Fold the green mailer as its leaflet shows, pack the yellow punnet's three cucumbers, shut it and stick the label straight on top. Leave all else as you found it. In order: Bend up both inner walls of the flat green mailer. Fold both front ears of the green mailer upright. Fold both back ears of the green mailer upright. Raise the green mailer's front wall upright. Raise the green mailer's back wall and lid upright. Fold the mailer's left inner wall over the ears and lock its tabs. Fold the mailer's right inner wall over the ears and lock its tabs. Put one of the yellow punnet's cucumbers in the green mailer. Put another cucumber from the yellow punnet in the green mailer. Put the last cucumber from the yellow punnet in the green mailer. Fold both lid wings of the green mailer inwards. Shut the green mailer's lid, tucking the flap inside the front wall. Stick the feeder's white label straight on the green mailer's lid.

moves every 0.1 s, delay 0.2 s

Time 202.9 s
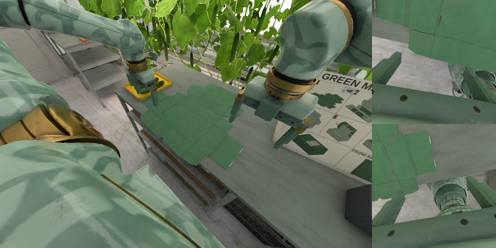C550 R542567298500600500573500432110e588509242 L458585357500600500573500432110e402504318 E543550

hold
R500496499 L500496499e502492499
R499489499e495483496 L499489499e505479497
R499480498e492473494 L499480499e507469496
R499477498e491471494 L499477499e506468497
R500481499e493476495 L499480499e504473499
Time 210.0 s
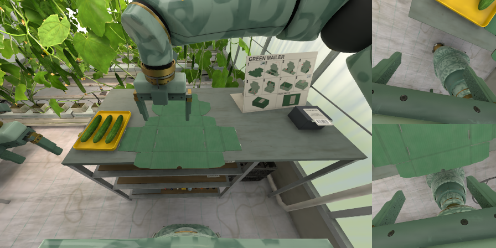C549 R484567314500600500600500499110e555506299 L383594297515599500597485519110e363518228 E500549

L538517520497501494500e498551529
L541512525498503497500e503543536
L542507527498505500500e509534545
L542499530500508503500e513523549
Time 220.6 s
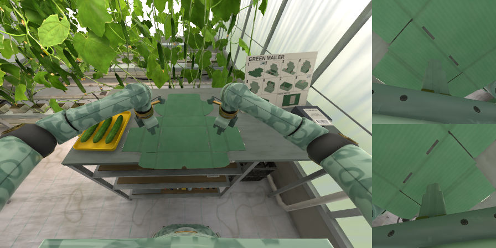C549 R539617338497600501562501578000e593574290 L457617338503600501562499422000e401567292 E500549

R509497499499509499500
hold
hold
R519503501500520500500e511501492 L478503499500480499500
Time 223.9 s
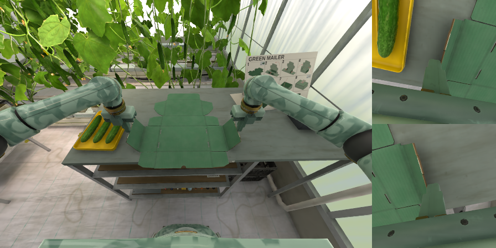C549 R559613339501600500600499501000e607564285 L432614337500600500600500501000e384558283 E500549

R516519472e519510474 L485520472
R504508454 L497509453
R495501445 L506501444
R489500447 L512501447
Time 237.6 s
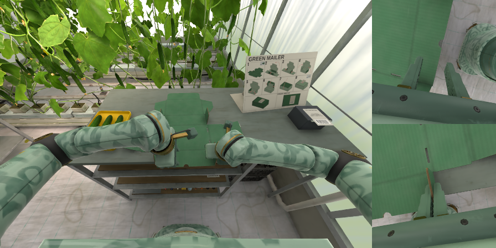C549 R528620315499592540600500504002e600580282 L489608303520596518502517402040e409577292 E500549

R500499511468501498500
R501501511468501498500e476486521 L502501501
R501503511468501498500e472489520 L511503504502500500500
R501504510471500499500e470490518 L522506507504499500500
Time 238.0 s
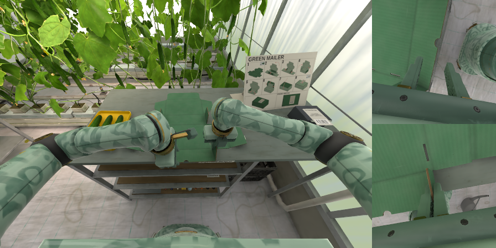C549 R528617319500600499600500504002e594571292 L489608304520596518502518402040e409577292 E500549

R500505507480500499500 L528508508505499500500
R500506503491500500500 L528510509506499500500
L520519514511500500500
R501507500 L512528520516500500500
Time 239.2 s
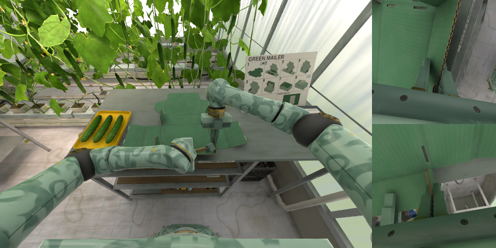C549 R528616324501590457600500504002e582565300 L504625316519585549502549413013e422589288 E500549

L500506497
R500496502
R500477507 L500505499495499500500
R500459514501499500540 L500504501493500500500
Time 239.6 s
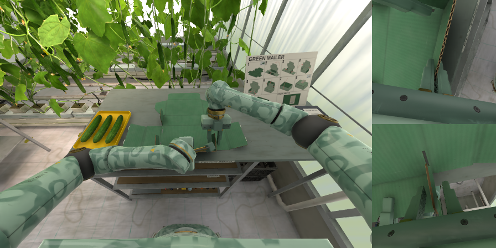C549 R528617323501591457600500504030e582566299 L504623317519584551503552414002e422589288 E500549

R497461520503490501540 L499504503487500500500
R495475523506479503540 L499504505481500500500
R494488526508469505525 L499504506477499500500
R494496528510464505500e483497505 L499505505477499500500
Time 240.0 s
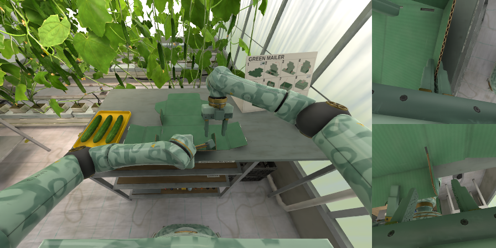C549 R528605328503591460600501509070e581556302 L504623318519587545503545411002e422588289 E500549

R494500529511463506500e485502503 L499506505478499500500
R493500529511462506500 L499507504479500500500
R494501530510462507500e489513499 L499507503484500500500
R495504532509462507500 L499508501490500501500
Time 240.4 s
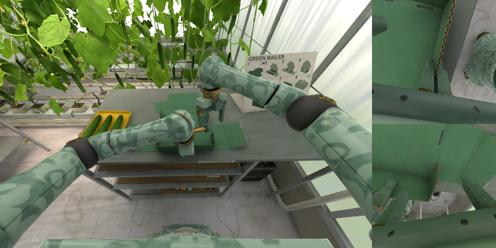C549 R525602339511596476584504554095e574555304 L504621320521596517503516401002e424582294 E500549

R496507537507461508500 L497508499495501501500
R497511540505461508500 L496508498497503501500
R499516539503464508500 L496509498
R501520535503468507500 L497510498
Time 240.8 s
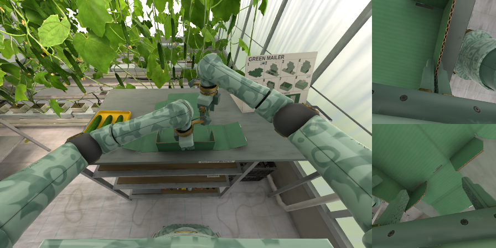C549 R523603352508599494542502591095e567561304 L504621321521598503503502400002e425580295 E500549

R505529527502480504500 L497510498
R509536518
R512534509
R512526503
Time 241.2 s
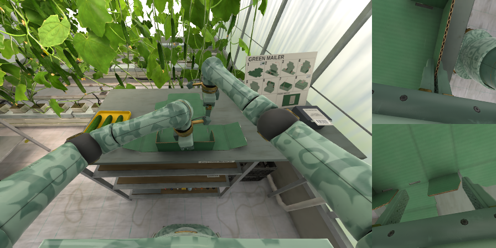C549 R523611366500600499501501600095e558564304 L503621321521598502502502400002e425580295 E500549

R508515501
hold
hold
hold
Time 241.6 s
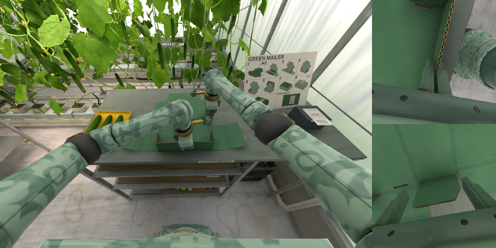C549 R528622368500600500500500600095e557567302 L503621321521598502502502400002e425580295 E500549

R498500497500498500500
R497499494
R498493491500498500500
R500487491
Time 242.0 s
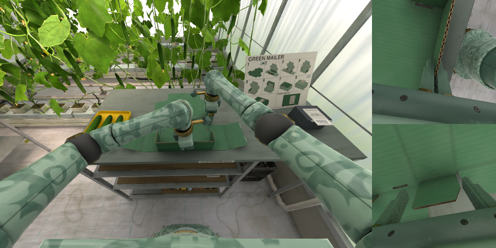C549 R527622368500600500499500600095e558568302 L503621321521598502502502400002e425580295 E500549

R500485489
R500486487
R499487486
R500488485
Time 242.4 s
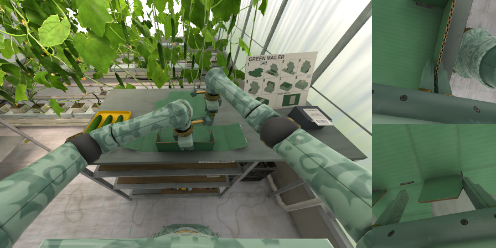C549 R527617364500600501497499600096e563570301 L503621321521598501501501400003e425580295 E500549

R500489484
R500490483
R500491482
R500493481499500500497e512504496
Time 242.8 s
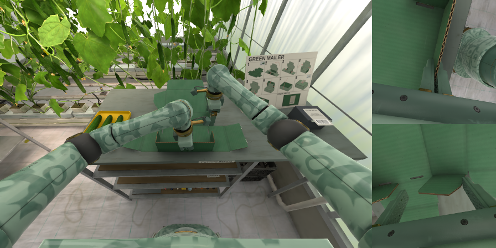C549 R527612359500600501497499600096e569571300 L503621320521598501500501400002e425580295 E500549

R500494481
R499498480498500500493
R500500480
R500503480497500500493
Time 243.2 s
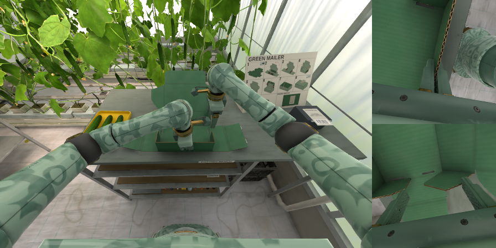C549 R528608352500600502497498600094e575572299 L503621321521598501500501400002e425580295 E500549

R500505480
R500507481498500501495
R500508484
R500509489
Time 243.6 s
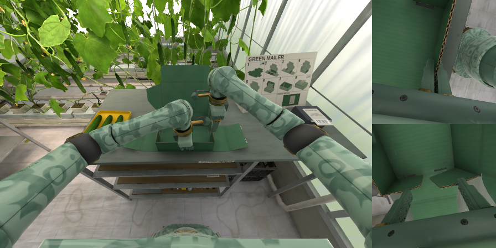C549 R528608344501600501497499600081e580573297 L503621321521598501500501400002e425580295 E500549

R500508494
R500508498 L499509501499500501528
hold
hold
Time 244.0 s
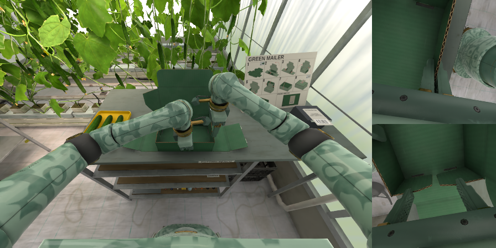C549 R528610339500600501497499600076e583575295 L503621321521598501500501400002e425580295 E500549

hold
L499495499
L494472500e494486507
L487449501500498500500
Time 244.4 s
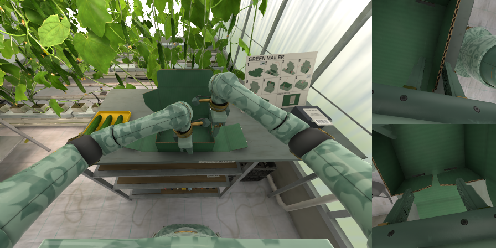C549 R528610339500600501497499600076e583574295 L503624321521598500500500400030e425581295 E500549

L473452502498488503500
L459469504497476506500
L449486506496467508500
L444494507495462509500
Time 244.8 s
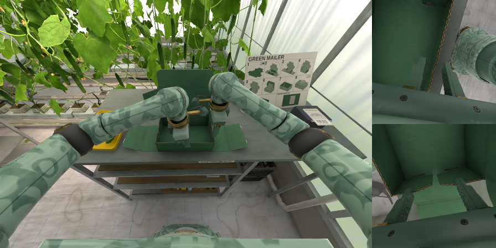C549 R528610339500600501497499600076e583574295 L497608321519598501507500400030e420571299 E500549

L442498507495459510500
L442499507495459509470e467478490
L443502512497461506500e467487486
L444507518498464503500e468495482
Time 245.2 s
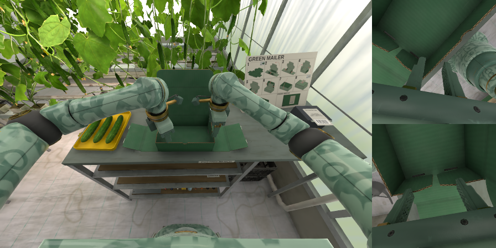C549 R528610339500600501497499600076e583574295 L476604323506600502554499416030e405559298 E500549

L445509522499466501500
L447509522500466500500
L447509521500466500500
L447511520500468500500
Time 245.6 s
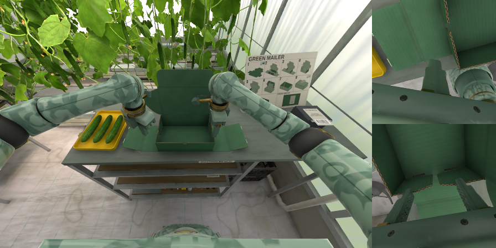C549 R528609339500600501497499600076e583574295 L453606329500600500589500455000e392556291 E500549

L450517515500477500500
L454523509500486500500
L468526504501494501500
L482526501
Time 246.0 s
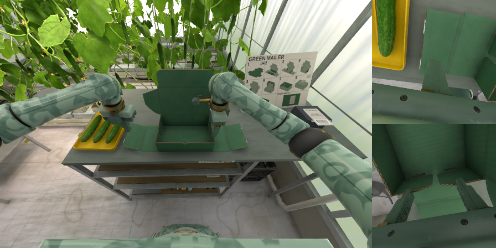C549 R528610339500600501497499600076e583574295 L431611337501600500600499497000e383556283 E500549

L494524500
L499521501500501500500
L501513501
hold
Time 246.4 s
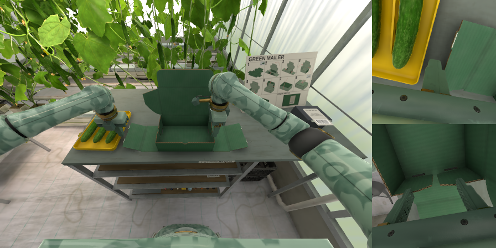C549 R528610339500600500497500600076e583574295 L422622338500600500600500503000e381560279 E500549

hold
hold
L506501504500501500500
L513500506500502500500
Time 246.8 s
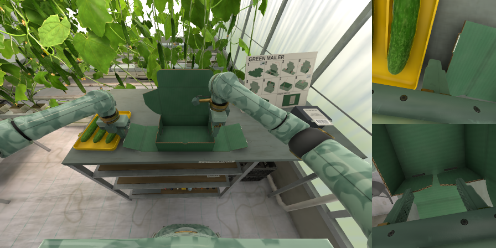C549 R528610339500600500497499600076e583574295 L422625338500600500600500502000e381561279 E500549

L517491505
L519479502500501500500
L524474501
L528477501500500500540
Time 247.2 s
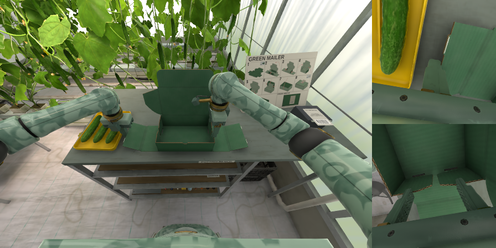C549 R528610339500600501497499600076e583574295 L426622340500600500600500500000e384561282 E500549

L530486501500500500540
L528497500500500499535
L513512500
L498521500
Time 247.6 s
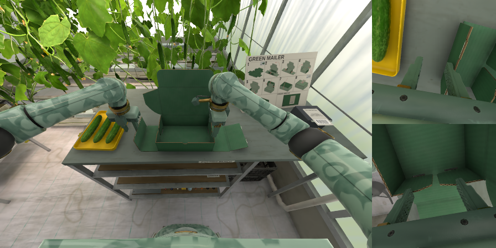C549 R528610339500600500497500600076e583574295 L437615340500600500600500500050e387558287 E500549

L496507500499500500500
L504485500
L516473501
L523475501
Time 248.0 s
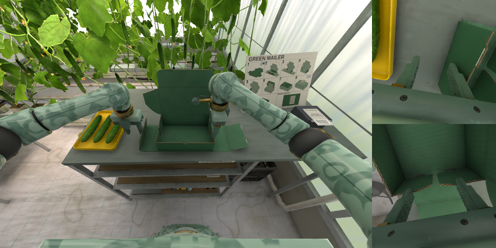C549 R528609339500600500497500600076e583574295 L438618339500600500600500500050e389560287 E500549

L529480501
L531485501
L533490500
L534495500
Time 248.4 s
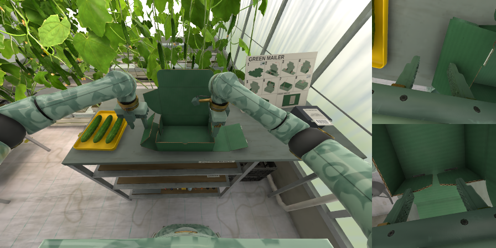C549 R528610339500600500497500600076e583574295 L448609340500600500600500500050e393555292 E500549

L535500501
L532504501
L523505501501500500500e516506507
L513504500e509506503
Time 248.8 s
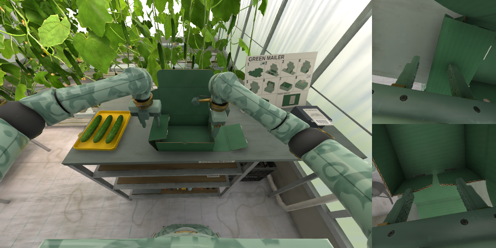C549 R528610339499600500497500600076e583574295 L461607340500600499600500500050e402553298 E500549

L505502500
hold
hold
L508506500
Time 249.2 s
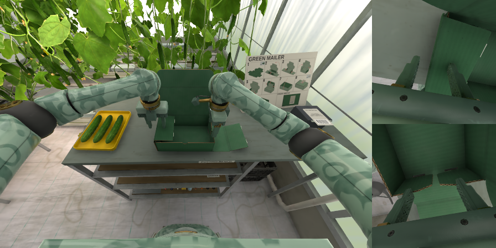C549 R528610339499600500497500600076e583574295 L466608340500600500600500500050e406555300 E500549

L515512500500500500522
L513518501502501500500
L506520502506501500500
L499518504512500500487
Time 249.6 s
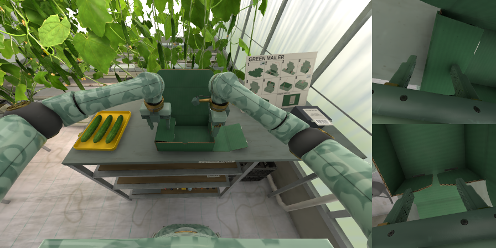C549 R528610339499600500497500600076e583574295 L470611339500600500600500500072e409556300 E500549

L496515505517500499477
L495511506519500499500
L494509507520500499486
L494507507520500500500
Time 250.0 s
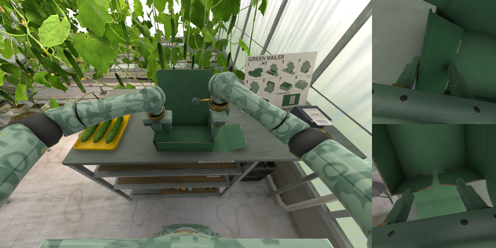C549 R528610339499600500497500600076e583574295 L469618341500598519600500500049e407562298 E500549

L494504506518501500486
L496502504512501500500
L497502503506500500490
L497502502502499501490
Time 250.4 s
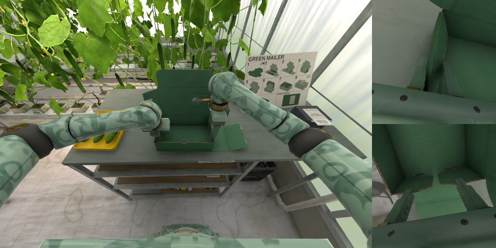C549 R528610339499600500497500600076e583574295 L467620343501590544600499499023e401567293 E500549

L499502502500500500491
L499501502500500500492
L501501502500500501493
L501501501500500501494
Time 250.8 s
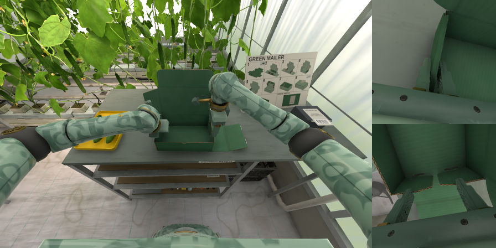C549 R528610339500600500497500600076e583574295 L466620344501588547600499499013e399568291 E500549

L501501501500500500495
L502501501500499500495
L502501501500499500495
hold
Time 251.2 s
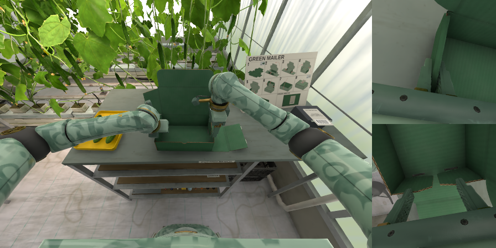C549 R528610339500600500497500600076e583574295 L466620344501588547600500499009e399568291 E500549

hold
hold
L501505502500500502509
L500509503500500505500
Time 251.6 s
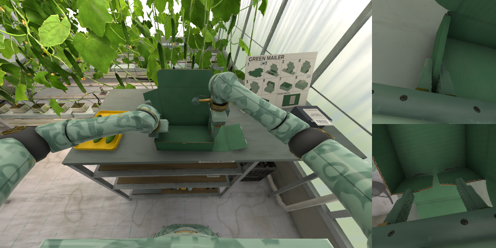C549 R528610339500600500497500600076e583574295 L466620344500588547600500499008e399568291 E500549

L498512504500499507509
L497514504499499507500
L498515503499499505509
L498515502
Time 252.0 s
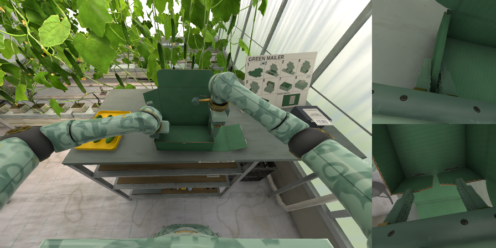C549 R528610339499600500497500600076e583574295 L465622345496588548600505499012e400569292 E500549

L499516501499499502509
L499516501
L499518501
L499520502
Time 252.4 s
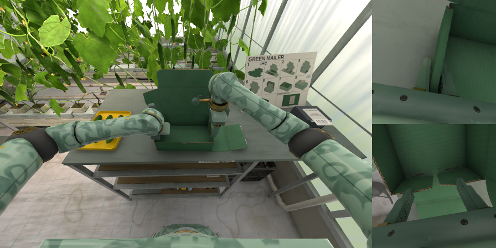C549 R528610339499600500497500600076e583574296 L465625345494588546600507499013e402570292 E500549

L499519502502500501509
hold
hold
hold
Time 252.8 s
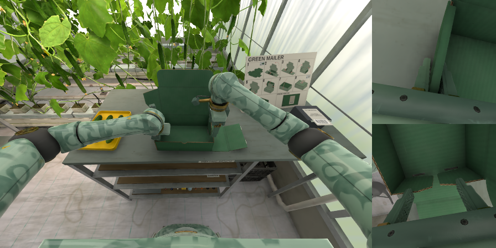C549 R528610339499600500497500600076e583574296 L465627345493589544600507500014e403571293 E500549

hold
hold
hold
hold
